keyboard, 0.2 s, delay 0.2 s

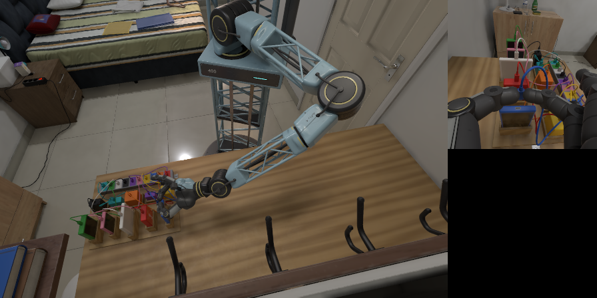R -292 799 326, -92 39 -8, -10 -5 99, 4, tips 0 -17 159, 30 93 177, 0 11 161, -30 93 177. Camera 1016, -3 81 58, 100 4 0

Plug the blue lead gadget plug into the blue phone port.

> d1 f11 k2 q3 l1 x4 thumb 0 1 -1 middle 0 -2 -1
